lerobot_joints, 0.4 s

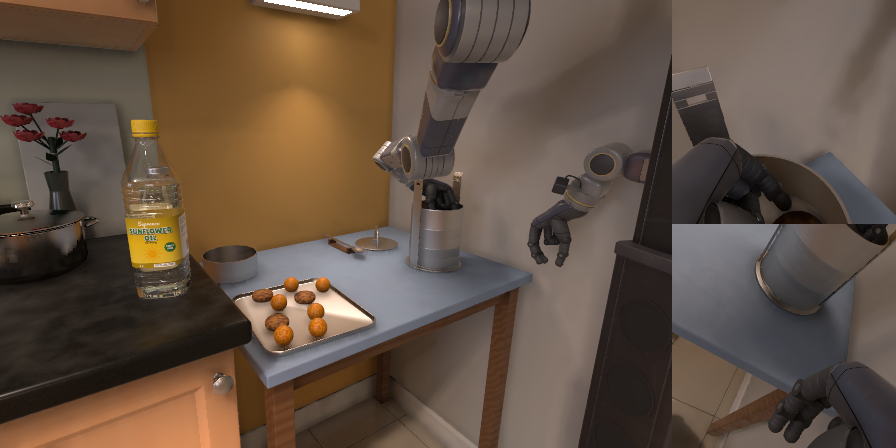R joints -24 -31 -6 125 -10 -67 15, 259 -105 107, -16 -5 -99, 95 26 -17, 25, tips 15 26 124, 23 67 125, 6 67 125, -10 40 66, -21 39 59. L joints -6 52 8 30 41 -97 -65, 514 22 148, -50 -18 -85, -23 97 -7, 29, tips 18 -12 125, 15 -69 126, 7 -43 67, -10 -41 60, -21 -40 54. Torso joints 696. Base. Camera -450 499 403, 95 -16 -26, -17 -99 0
{"right_j1.pos": -24.0, "right_j2.pos": -31.0, "right_j3.pos": -5.9, "right_j4.pos": 124.9, "right_j5.pos": -10.1, "right_j6.pos": -67.4, "right_j7.pos": 14.6, "right_grip.pos": 26, "right_thumb_x.pos": 15.1, "right_thumb_y.pos": 26.4, "right_thumb_z.pos": 124.2, "right_index_x.pos": 23.5, "right_index_y.pos": 66.5, "right_index_z.pos": 125.2, "right_middle_x.pos": 5.8, "right_middle_y.pos": 67.1, "right_middle_z.pos": 125.2, "right_ring_x.pos": -10.3, "right_ring_y.pos": 40.4, "right_ring_z.pos": 65.9, "right_little_x.pos": -21.3, "right_little_y.pos": 38.7, "right_little_z.pos": 59.3, "left_j1.pos": -6.5, "left_j2.pos": 51.6, "left_j3.pos": 8.3, "left_j4.pos": 29.9, "left_j5.pos": 41.5, "left_j6.pos": -97.4, "left_j7.pos": -64.9, "left_grip.pos": 30, "left_thumb_x.pos": 17.9, "left_thumb_y.pos": -12.4, "left_thumb_z.pos": 124.8, "left_index_x.pos": 15.1, "left_index_y.pos": -69.4, "left_index_z.pos": 126.0, "left_middle_x.pos": 6.8, "left_middle_y.pos": -43.5, "left_middle_z.pos": 66.7, "left_ring_x.pos": -10.3, "left_ring_y.pos": -41.2, "left_ring_z.pos": 60.1, "left_little_x.pos": -21.4, "left_little_y.pos": -40.2, "left_little_z.pos": 54.4, "t1.pos": 696.4, "forward.pos": 0.0, "left.pos": 0.0, "turn_left.pos": 0.0}

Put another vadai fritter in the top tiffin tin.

{"right_j1.pos": -24.0, "right_j2.pos": -31.0, "right_j3.pos": -6.0, "right_j4.pos": 124.9, "right_j5.pos": -10.1, "right_j6.pos": -67.4, "right_j7.pos": 14.6, "right_grip.pos": 26, "right_thumb_x.pos": 15.1, "right_thumb_y.pos": 26.2, "right_thumb_z.pos": 123.9, "right_index_x.pos": 23.5, "right_index_y.pos": 67.2, "right_index_z.pos": 125.9, "right_middle_x.pos": 5.7, "right_middle_y.pos": 67.6, "right_middle_z.pos": 125.3, "right_ring_x.pos": -10.4, "right_ring_y.pos": 40.5, "right_ring_z.pos": 65.4, "right_little_x.pos": -20.9, "right_little_y.pos": 38.7, "right_little_z.pos": 59.3, "left_j1.pos": -7.7, "left_j2.pos": 49.6, "left_j3.pos": 9.7, "left_j4.pos": 47.3, "left_j5.pos": 42.5, "left_j6.pos": -106.6, "left_j7.pos": -52.8, "left_grip.pos": 46, "left_thumb_x.pos": 15.7, "left_thumb_y.pos": -6.7, "left_thumb_z.pos": 123.9, "left_index_x.pos": 15.1, "left_index_y.pos": -85.8, "left_index_z.pos": 125.0, "left_middle_x.pos": 5.8, "left_middle_y.pos": -43.4, "left_middle_z.pos": 73.4, "left_ring_x.pos": -10.3, "left_ring_y.pos": -40.2, "left_ring_z.pos": 65.5, "left_little_x.pos": -21.4, "left_little_y.pos": -40.2, "left_little_z.pos": 57.4, "t1.pos": 696.5, "forward.pos": 0.0, "left.pos": 0.0, "turn_left.pos": 0.0}
